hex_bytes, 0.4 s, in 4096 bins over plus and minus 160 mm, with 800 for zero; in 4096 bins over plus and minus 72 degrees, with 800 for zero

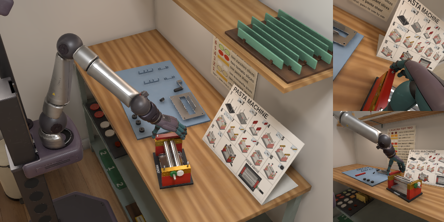R -5 1169 1208, -2 100 8, 99 1 16, 96, tips 15 -15 121, 21 111 121, 5 111 123, -12 103 121, -28 102 103. Base. Camera 1290, -1 65 76, 100 1 0

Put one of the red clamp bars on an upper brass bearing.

7FF7EC85C7DF7BD7FD000800800800800800800800800800800800800800800800800800800
